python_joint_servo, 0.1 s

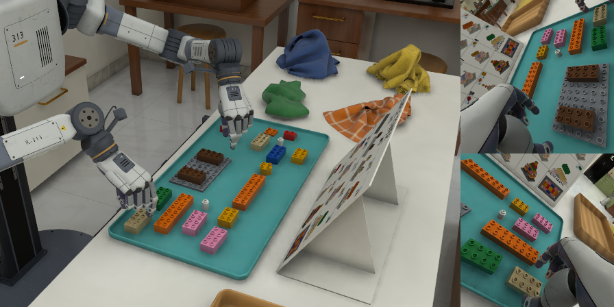R joints 68 54 -78 122 41 -79 72, 521 -191 52, 0 0 -100, 100 -4 0, 30, tips 15 15 125, 15 78 126, 6 44 74, -10 40 66, -22 39 60. L joints 55 37 -47 94 68 -73 -8, 600 137 70, -1 0 -100, -64 77 0, 30, tips 15 -16 124, 15 -78 125, 6 -44 74, -10 -40 66, -22 -39 60. Torso joints 599. Camera 1073 -1005 800, -32 78 -53, 92 39 2
right.servo_j([1.194, 0.942, -1.368, 2.133, 0.721, -1.378, 1.260])
right.gripper.move(0.030)
right.move_thumb(0.015, 0.015, 0.125)
right.move_index(0.015, 0.078, 0.126)
right.move_middle(0.006, 0.044, 0.074)
right.move_ring(-0.010, 0.040, 0.066)
right.move_little(-0.022, 0.039, 0.060)
left.servo_j([0.955, 0.648, -0.829, 1.644, 1.190, -1.266, -0.147])
left.gripper.move(0.030)
left.move_thumb(0.015, -0.016, 0.124)
left.move_index(0.015, -0.078, 0.125)
left.move_middle(0.006, -0.044, 0.074)
left.move_ring(-0.010, -0.040, 0.066)
left.move_little(-0.022, -0.039, 0.060)
torso.move(0.599)

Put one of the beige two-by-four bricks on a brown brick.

right.servo_j([1.194, 0.941, -1.369, 2.132, 0.720, -1.378, 1.259])
right.gripper.move(0.031)
right.move_thumb(0.015, 0.016, 0.125)
right.move_middle(0.006, 0.043, 0.074)
right.move_ring(-0.011, 0.040, 0.066)
right.move_little(-0.021, 0.038, 0.060)
left.servo_j([0.933, 0.689, -0.812, 1.670, 1.054, -1.252, 0.074])
left.move_index(0.015, -0.078, 0.126)
left.move_ring(-0.010, -0.040, 0.065)
left.move_little(-0.021, -0.039, 0.060)
